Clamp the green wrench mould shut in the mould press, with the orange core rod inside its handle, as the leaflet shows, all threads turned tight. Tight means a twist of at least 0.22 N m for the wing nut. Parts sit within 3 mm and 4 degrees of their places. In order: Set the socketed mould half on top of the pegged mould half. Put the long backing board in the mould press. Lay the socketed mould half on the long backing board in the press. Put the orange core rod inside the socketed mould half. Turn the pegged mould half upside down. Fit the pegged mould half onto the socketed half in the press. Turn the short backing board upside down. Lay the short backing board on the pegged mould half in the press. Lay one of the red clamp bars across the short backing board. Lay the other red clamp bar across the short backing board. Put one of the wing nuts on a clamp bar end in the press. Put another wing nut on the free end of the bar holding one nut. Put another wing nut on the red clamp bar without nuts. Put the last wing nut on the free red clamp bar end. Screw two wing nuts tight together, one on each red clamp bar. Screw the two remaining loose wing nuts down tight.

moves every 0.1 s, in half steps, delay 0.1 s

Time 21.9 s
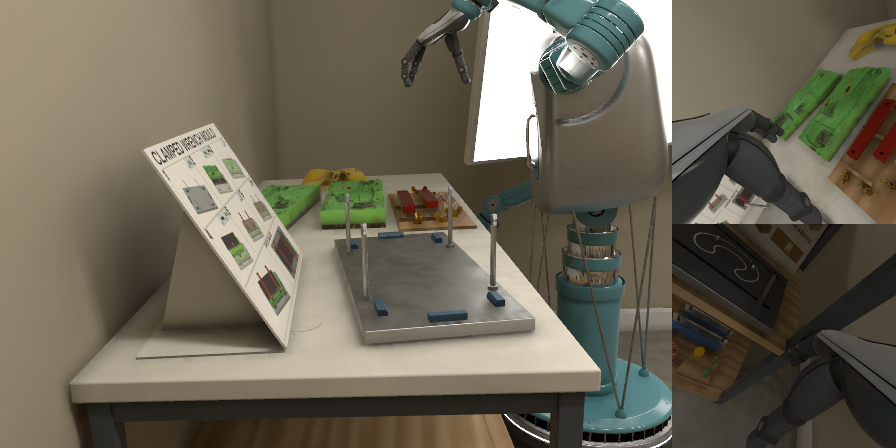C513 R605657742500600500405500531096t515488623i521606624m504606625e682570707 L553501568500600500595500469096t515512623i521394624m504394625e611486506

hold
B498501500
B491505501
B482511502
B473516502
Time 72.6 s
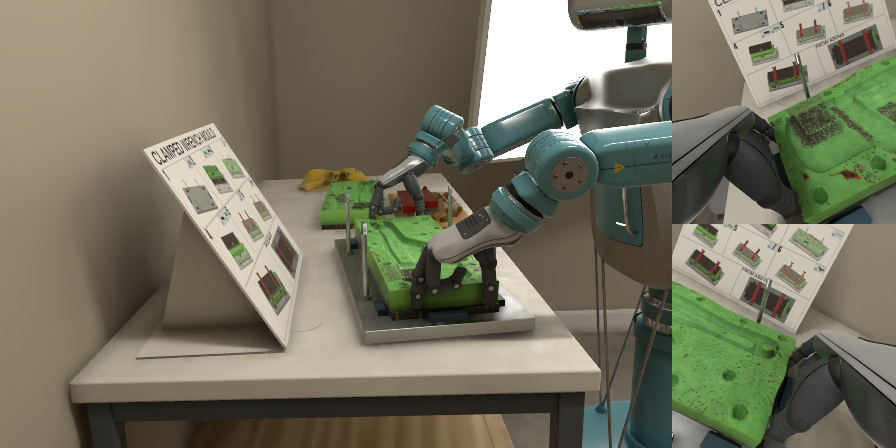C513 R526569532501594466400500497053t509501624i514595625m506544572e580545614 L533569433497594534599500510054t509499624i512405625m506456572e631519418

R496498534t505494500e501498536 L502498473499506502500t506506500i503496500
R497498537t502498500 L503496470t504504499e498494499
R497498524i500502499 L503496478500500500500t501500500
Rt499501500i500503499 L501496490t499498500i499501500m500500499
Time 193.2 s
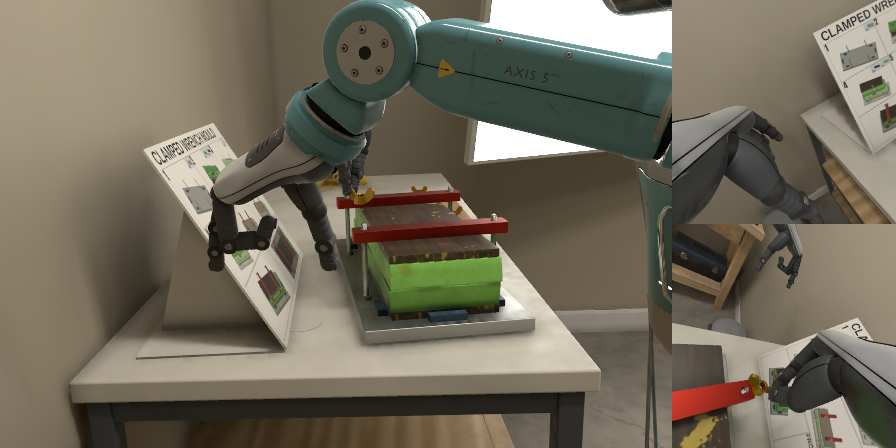C513 R501535455500600500433500426000t515538624i517551625m507545563e568501522 L481537379502594534600501491062t515505624i515401625m506457574e571511338

B505477524
R499500502 B509465536
B509462539
B507469531
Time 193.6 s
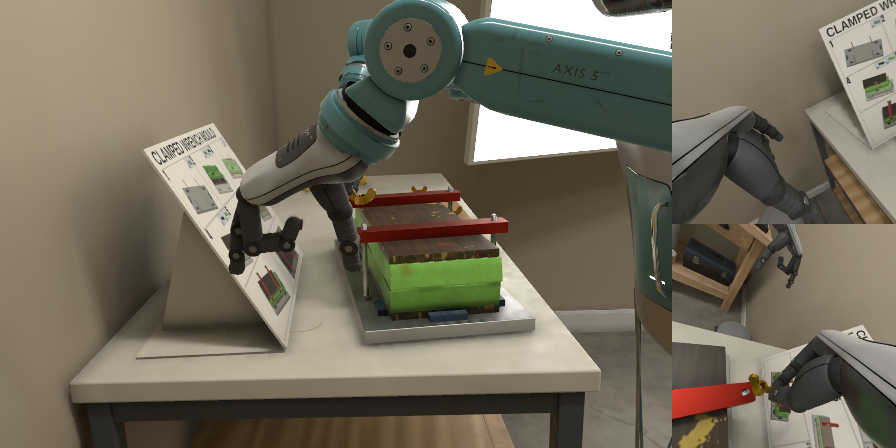C513 R501535454500600500439500421000t515538624i517551625m507545563e563501525 L488537377499594534600502499062t515505624i515401625m506457574e579511342

B504485516
hold
hold
hold
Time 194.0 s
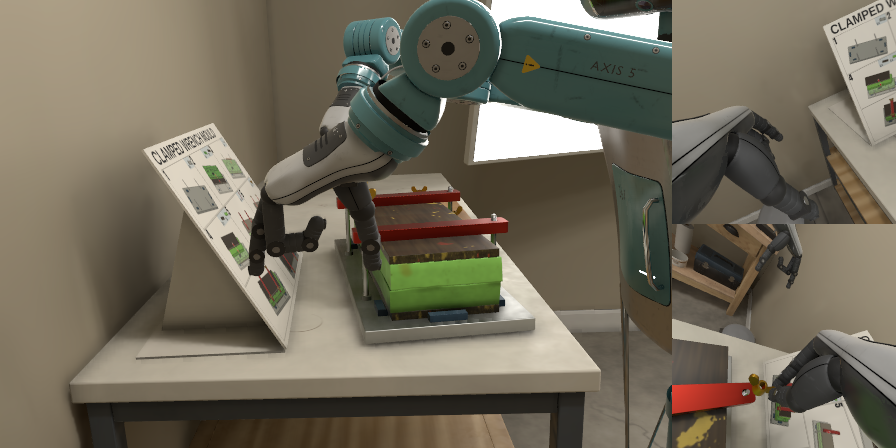C513 R501535454500600500442500418000t515538624i517551625m507545563e559501528 L491537376497594534600502504062t515505624i515401625m506457574e586511347

hold
hold
hold
R501510498
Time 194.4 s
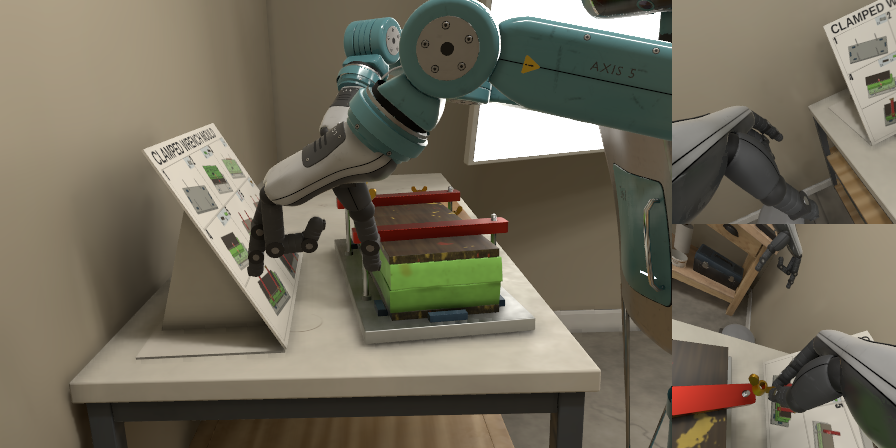C513 R501535454500600500442500418000t515538624i517551625m507545563e559501528 L491537376497594534600501503062t515505624i515401625m506457574e585511346

R501520498
R499528498
R499532498
R498526499
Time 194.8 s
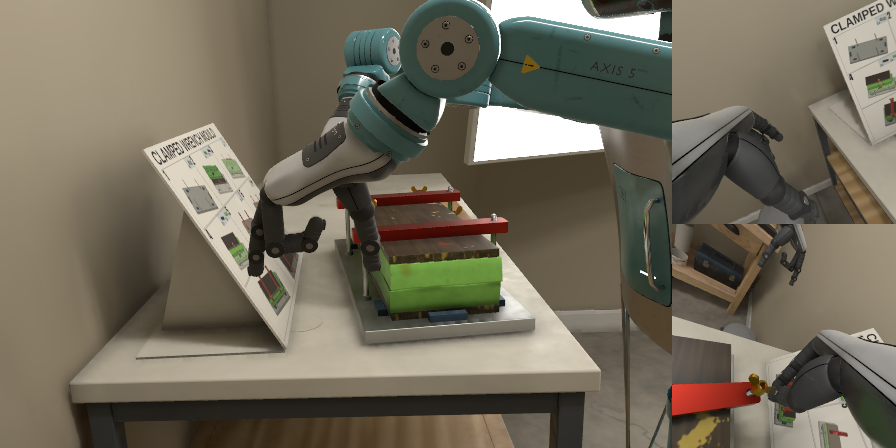C513 R501539453500600500442500418000t515538624i517551625m507545563e559503528 L491537376497594534600501503062t515505624i515401625m506457574e585511346

R500518500
R500512500
R500508500
hold
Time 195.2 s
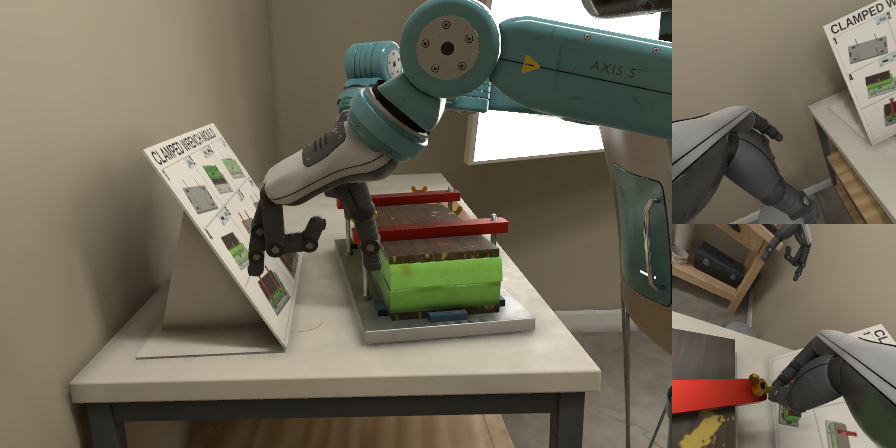C513 R501543453500600500442500418000t515538624i517550625m507545563e558505529 L491537376497594534600502503062t515505624i515401625m506457574e585511346

hold
hold
R500506500
R500508500500502500500
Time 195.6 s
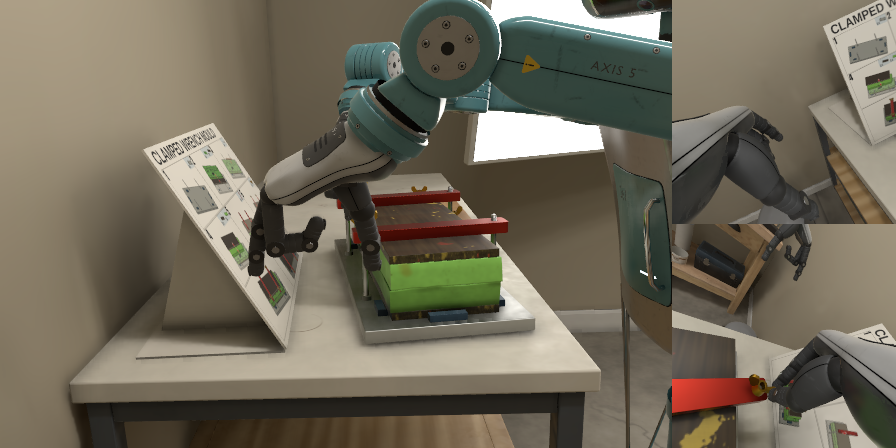C513 R501543453500600500442500418000t515538624i517550625m507545563e558506529 L491537376497594534600502503062t515505624i515401625m506457574e585511346

R500508500500508500500
R499508502500518500500
R501508504500526500500
R501508504502532501500
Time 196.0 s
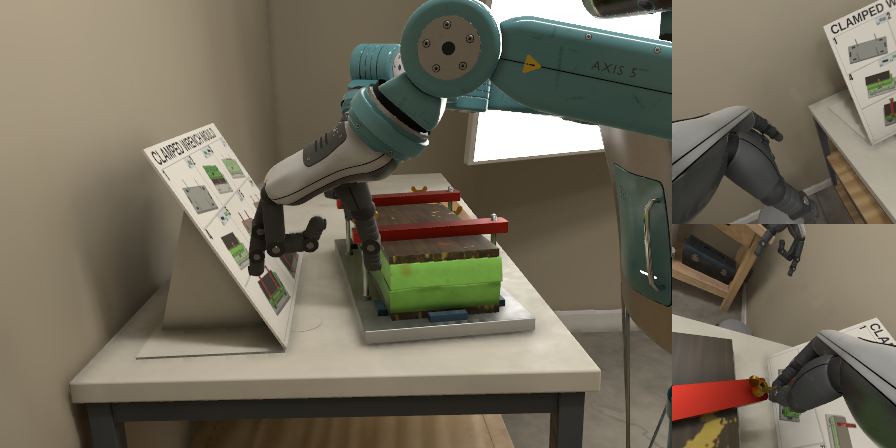C513 R502543453500600500435500424000t514538624i517550625m507545563e558505530 L491537376497594534600502503062t515505624i515401625m506457574e585511346

R500508506502536501500e503478503
R500506506501538498500
R502506507501538498500
R502508507500536500500
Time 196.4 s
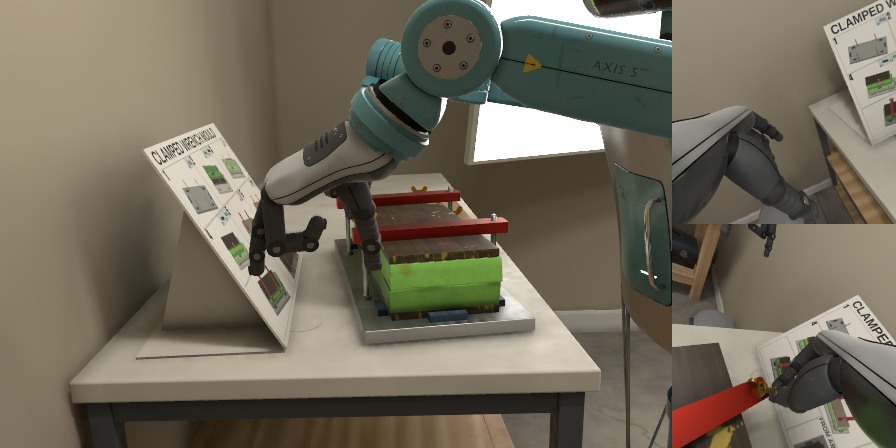C513 R502543454500600500418500443000t514537624i517550625m507545562e559501531 L491537376497594534600502503062t515505624i515401625m506457574e585511346

R501506504500530500500
R501506504502524501500t506516494i503486494
R501508502502514501500t502505498i501495498
Rt500499500i500501500
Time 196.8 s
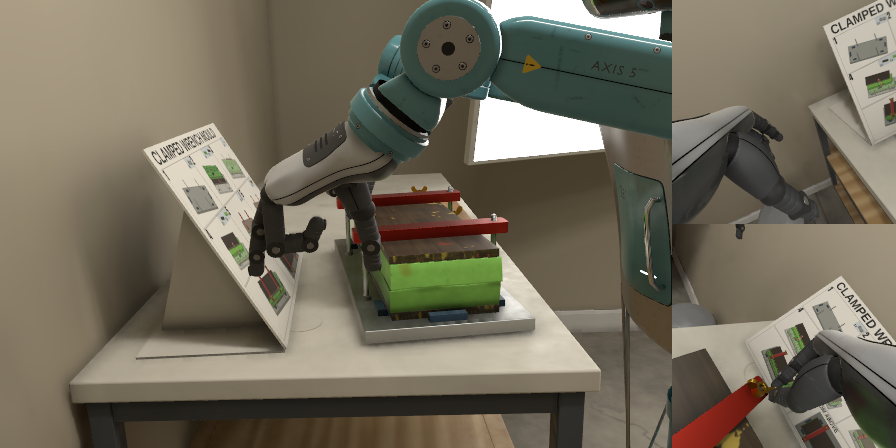C513 R502543455499600500408499461000t515537624i520550625m507545562e560498530 L491537376497594534600502503062t515505624i515401625m506457574e585511346

R500506500501500498500t499498500i497501500
Rt500498500i499501500
Rt500498500i499502500
Rt500495500i498507499m500499502
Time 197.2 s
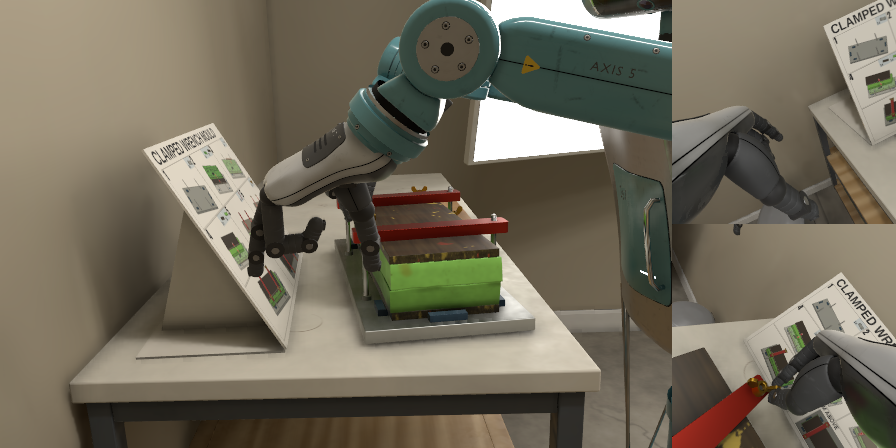C513 R502544455500600501408500461000t514535624i518552626m507545562e560498529 L491537376497594534600501503062t515505624i515401625m506457574e585511346

Rt500491500i497514499m500499505
Rt501494500i497514499
Rt501497500i499508500m500499507
R500494500t501500500i500501501m499500504
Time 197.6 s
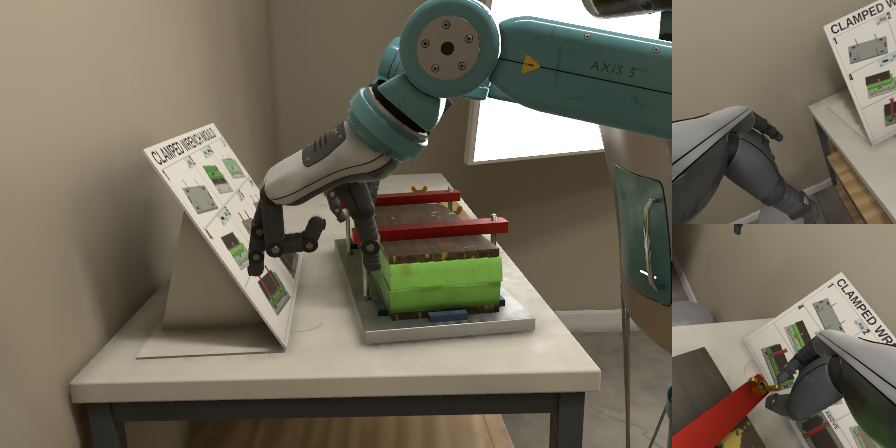C513 R502544455500600501408500461012t514528624i515566625m507544567e560498529 L491537376497594534600502503062t515505624i515401625m506457574e585511346

R501466498m499501504
R501440498m500500502
R500452500m500500502
Rm500500502e503488497
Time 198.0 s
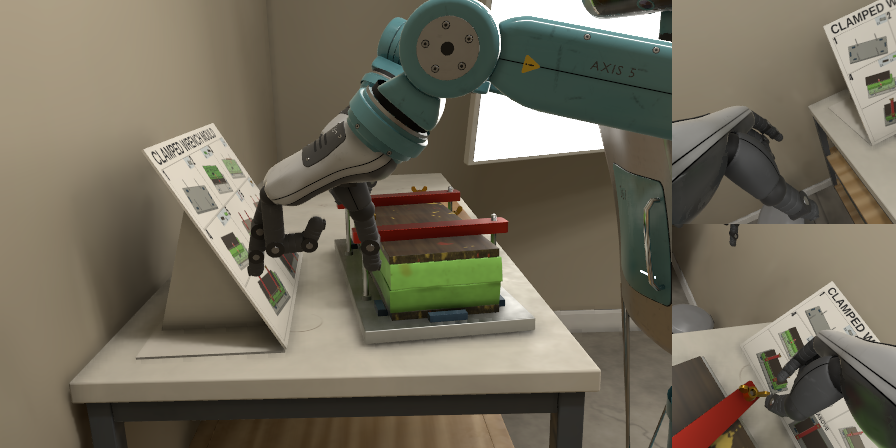C513 R502536455500600501408500461012t515528624i515565626m506544572e560496528 L491537376497594534600502503062t515505624i515401625m506457574e585511346

Rm500500502
R500500500
R503498503t500501500
R507496519500494500500
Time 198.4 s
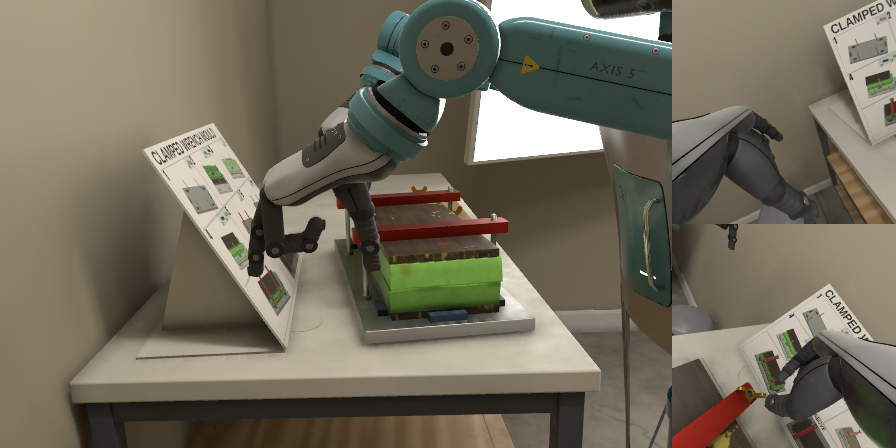C513 R502535455500600501408500461011t515528624i515565626m506544574e561494528 L491537376497594534600501503062t515505624i515401625m506457574e585511346

R510494541500484500500
R521496567500474500500
R527502588500466500500e510510612
R531504597499462498500e517514614
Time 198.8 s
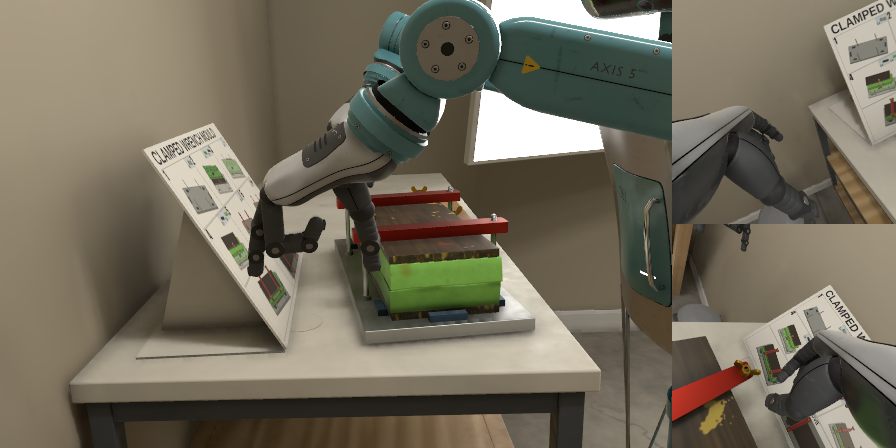C513 R506534466499600501414500449010t515529624i515565626m506544574e561495539 L491537376497594534600502503062t515505624i515401625m506457574e585511346

R532504600499462498500
R532504600501462498500
R530502599501460498500
R531504597501460498500
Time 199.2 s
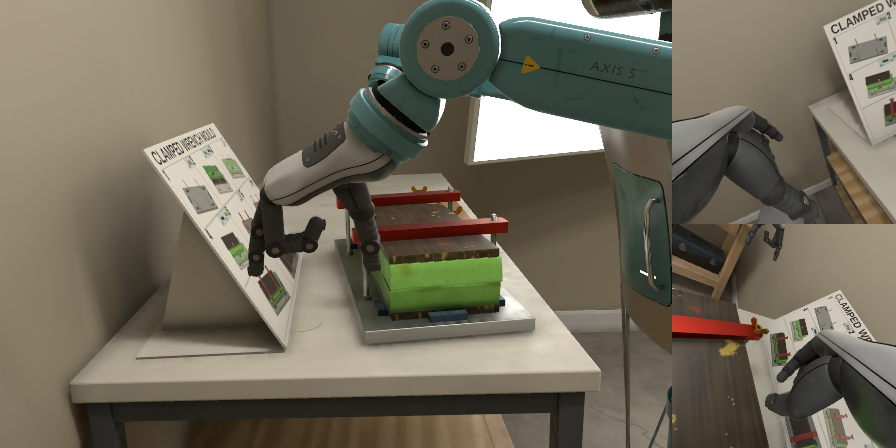C513 R513535487499600500432500427010t515529624i515565626m506544574e566499563 L491537376497594534600501503062t515505624i515401625m506457574e585511346

R531504597501462498500
R530504599501462498500e541522565
R532504600501462498500e541518557
R532504600501462498500e541518550
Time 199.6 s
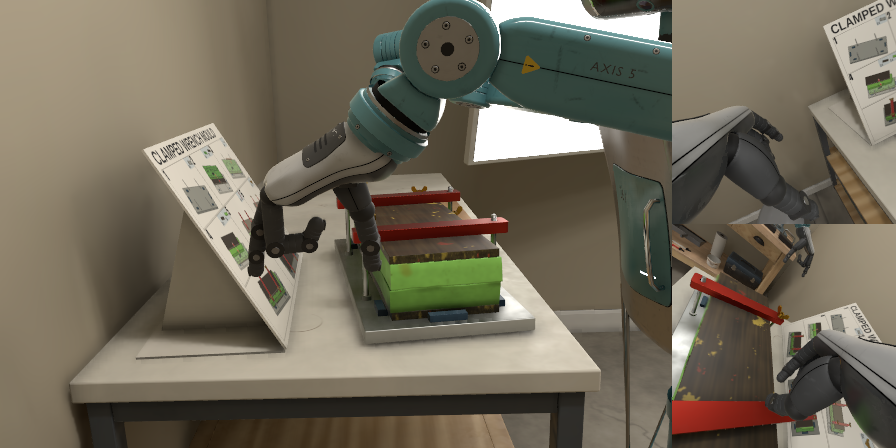C513 R519536509499600500456500410010t515529624i515565626m506544574e574505580 L491537376498594534600501503062t515505624i515401625m506457574e585511346

R531504597501460498500
R531506597501460498500
R530504599501462498500
R532504600501462498500
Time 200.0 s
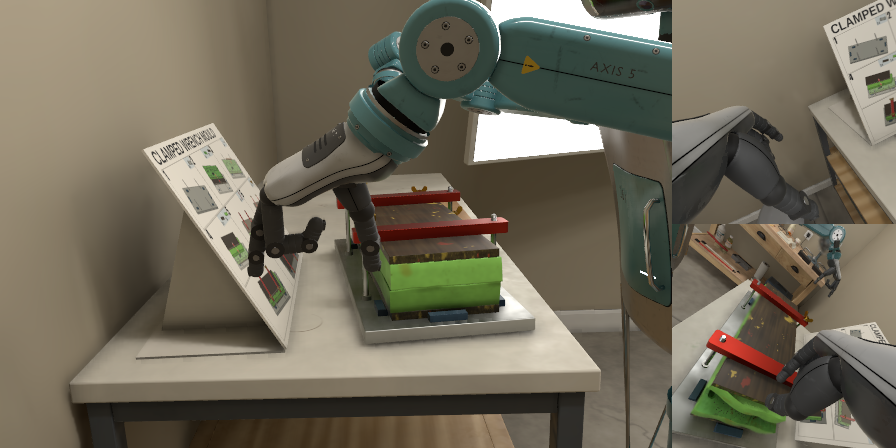C513 R526537530499600500483500401010t515529624i515565626m506544574e583510590 L491537376498594534600501503062t515505624i515401625m506457574e585511346

R529504597501462498500
R525504581502468499500e517500514
R520502563502474499500e512498508
R512500535e505496504
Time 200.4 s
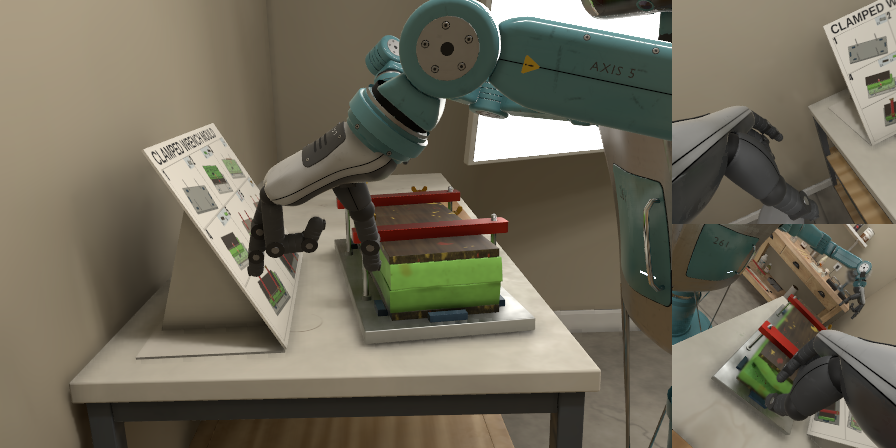C513 R532537548500600500508500400010t515529624i515565626m506544574e589512594 L491537376497594534600502503062t515505624i515401625m506457574e585511346

R502500513501496498500
hold
hold
hold
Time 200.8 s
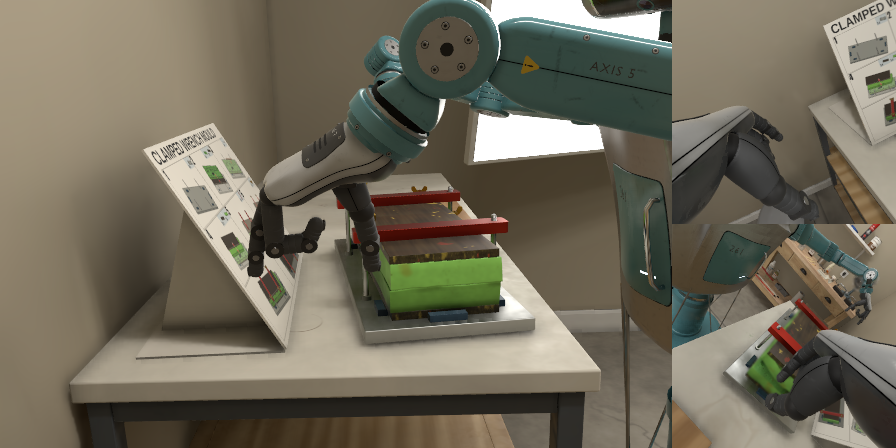C513 R533537551500600500512500401010t515529624i515565626m506544574e590512595 L491537376497594534600501503062t515505624i515401625m506457574e585511346

hold
B497498497
B488493489
B480488482
B480487483
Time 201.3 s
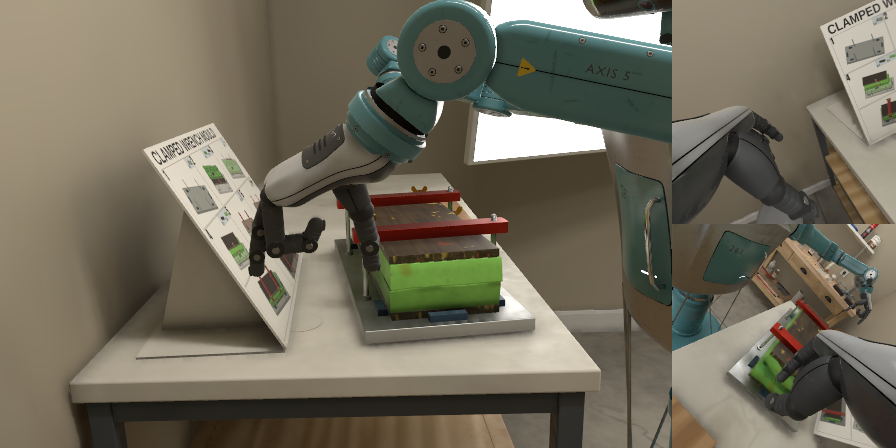C513 R536538554501600501511501401010t515529624i515565626m506544574e594512597 L491538379498594534600501502062t515505624i515401625m506457574e586511348

R502500501 B490493491
hold
hold
hold
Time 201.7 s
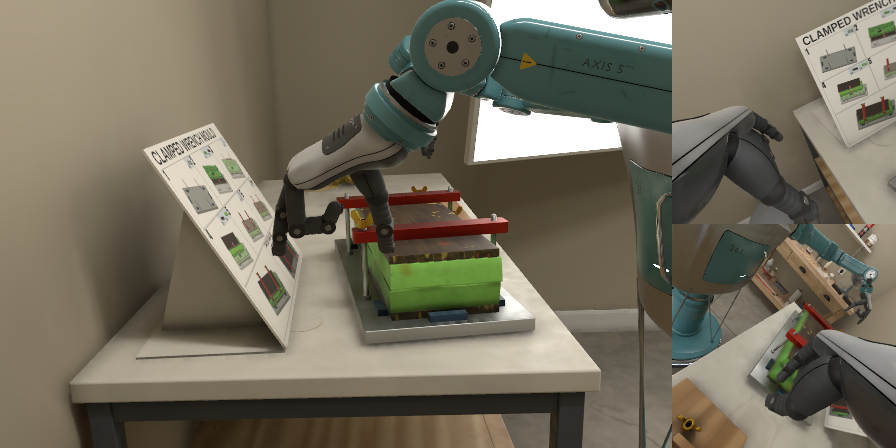C513 R545537561500600500507500400010t515529624i515565626m506544574e604512602 L495537388499594534600502499062t515505624i515401625m506457574e588511354

hold
hold
hold
R504520514
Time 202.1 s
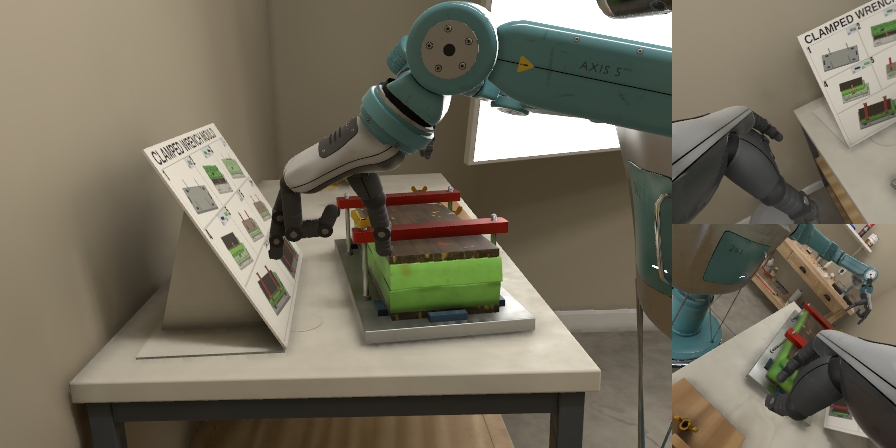C513 R545537560500600500507500400010t515529624i515565626m506544574e603512601 L494537387499594534600502499062t515505624i515401625m506457574e587511353

R510544528
R516564543
R518576551
R519582554
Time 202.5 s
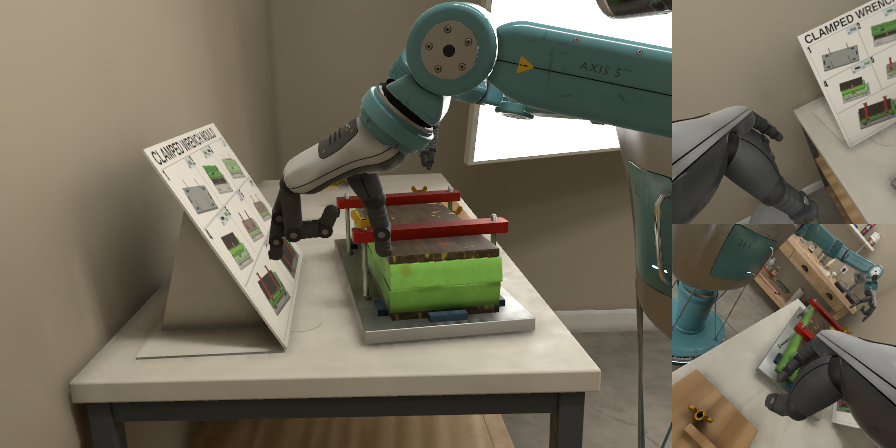C513 R547546566500600500507500400010t515529624i515565626m506544574e607515604 L494537387499594534600502499062t515505624i515401625m506457574e587511353

R519580554
R515568546
R512552535e519508508
R507528519
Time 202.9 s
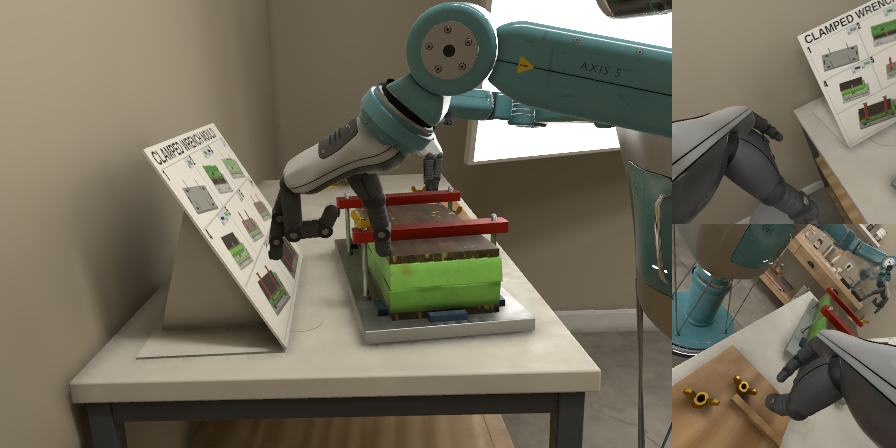C513 R551562577500600500507500400010t515529624i515565626m506544574e614521607 L494537387499594534600502499062t515505624i515401625m506457574e587511353

hold
R500500500
hold
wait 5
R505514483500498500500
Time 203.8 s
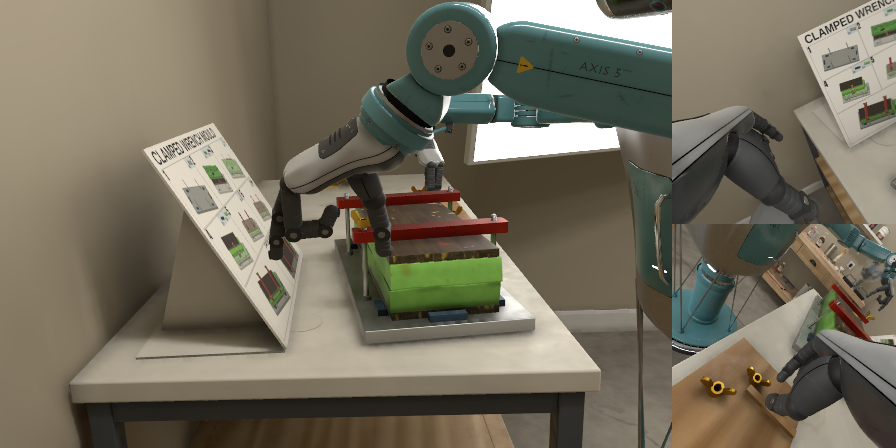C513 R552566579500600500507500400010t515529624i515565626m506544574e615521608 L494537387499594534600502499062t515505624i515401625m506457574e587511353

R509528471500496500500
R506536479
R503536490498498499500
R501524496
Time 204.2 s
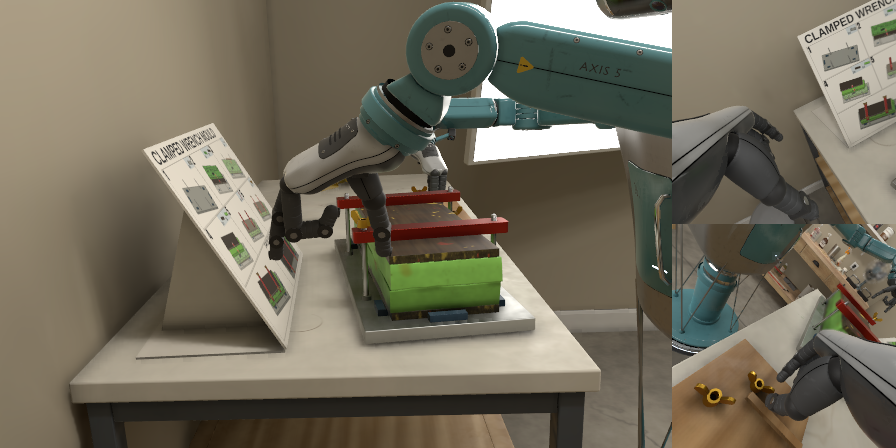C513 R553571575500600501509501400010t515529624i515565626m506544574e616523608 L494537387499594534600501499062t515505624i515401625m506457574e587511353

R500508500
hold
Rt500502500i500496500
Rt500504500i500494500
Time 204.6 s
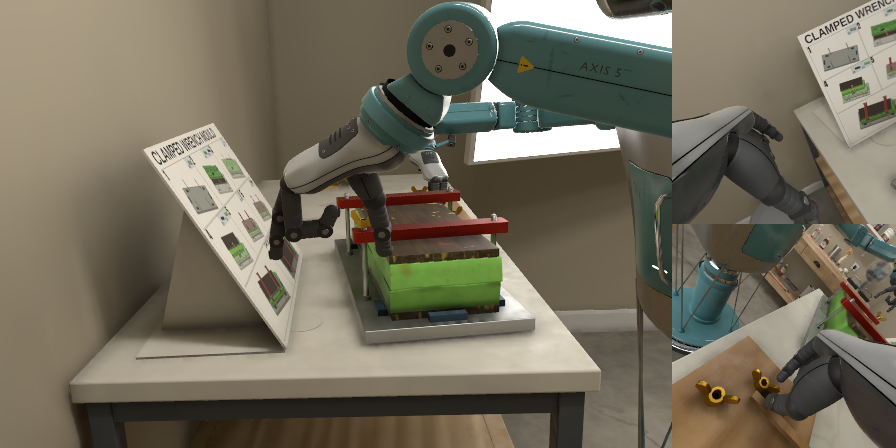C513 R553573575501600500510500400010t515529624i515565626m506544574e616524607 L494537387499594534600502499062t515505624i515401625m506457574e587511353

Rt500504500i501493500
Rt500505500i501493500
Rt500505500i501493500
Rt500506500i501493500
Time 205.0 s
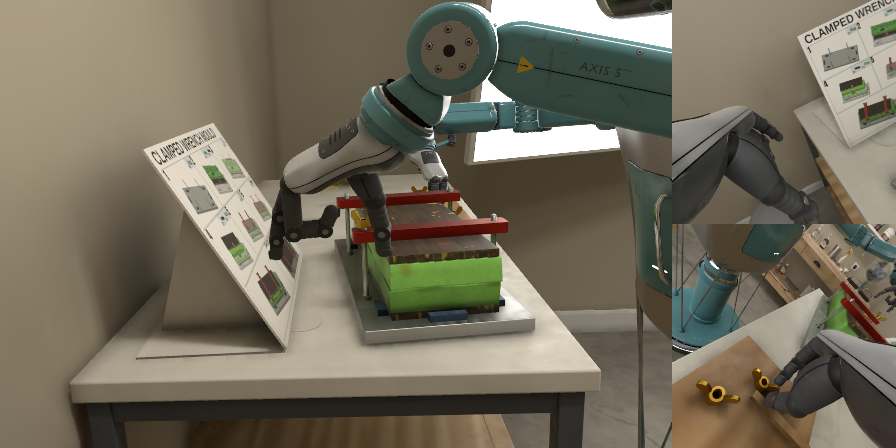C513 R553573575500600500510500400004t515532625i516557626m506544574e616524608 L494537387499594534600502499062t515505624i515401625m506457574e587511353

Rt500506499
R501504498500500500500t499507499i500496499
R501502498t500507499
R500492500t501508498i501493498
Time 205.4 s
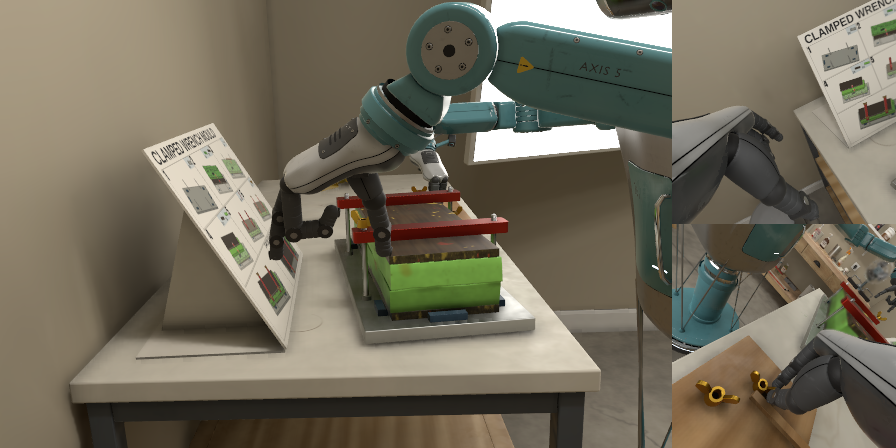C513 R553573575500600500510500400000t515535625i517551626m506544574e616524608 L494537387499594534600501499062t515505624i515401625m506457574e587511353

R500476500t502514495i503484494m500500497
R499462498t503519492i504478490
R500454487500502500500m500500497
R498454458500508500500t503521492i502479490m500500497
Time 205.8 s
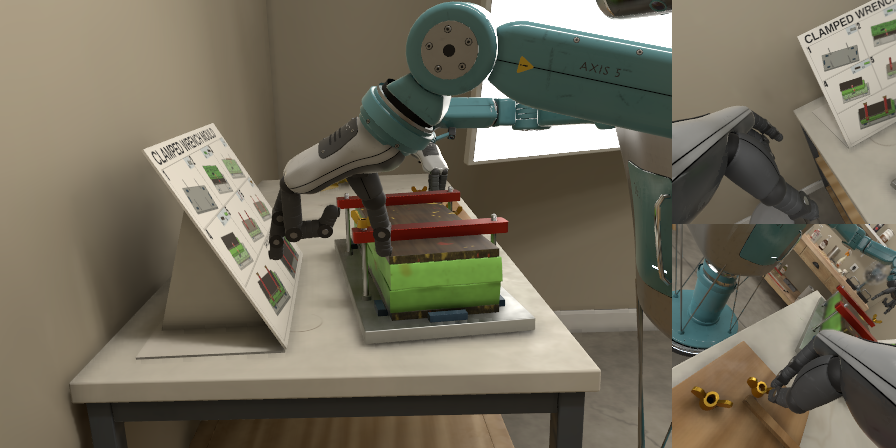C513 R553568574500600500509500400000t514537624i518549625m506544571e616523608 L494537387499594534600502499062t515505624i515401625m506457574e587511353

R496456430500512500500m500500497
R497456415500514500500m500500497e489484496
R496456411498516499500e483484493
R496458411498516499500t505521492m500500497e480484492
